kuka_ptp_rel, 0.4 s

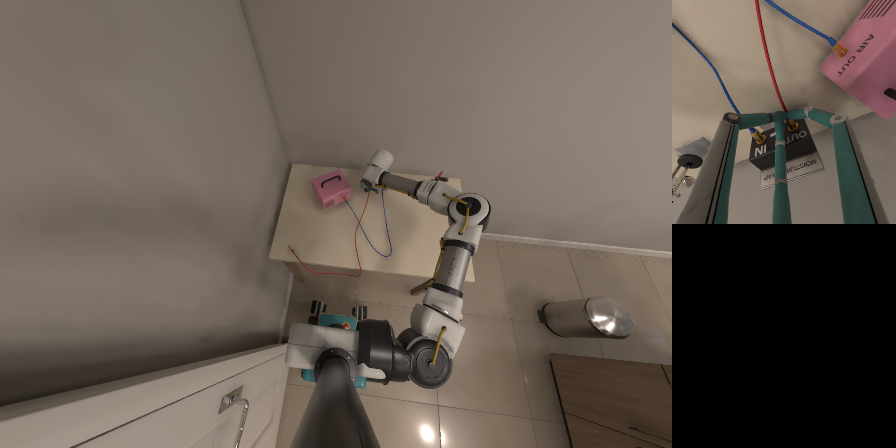R joints 104 23 -119 86 90 -60 28, 731 -98 124, 25 1 -97, 79 58 21, 0, tips 0 -1 197, 7 8 198, -7 -4 198. Torso joints 370. Camera 64 2 1074, 43 5 -90, 11 -99 0

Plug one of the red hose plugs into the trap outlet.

PTP_REL {A1 -0.04, A2 -0.06, A3 0.01, A4 -0.12, A5 0.04, A6 -0.01, A7 -0.06}
GRIP(29.1)
SET_thumb({thumb_x 0.0, thumb_y -28.4, thumb_z 7.7})
SET_index({index_x 28.4, index_y 15.6, index_z 10.4})
SET_middle({middle_x -30.0, middle_y 19.3, middle_z 10.8})
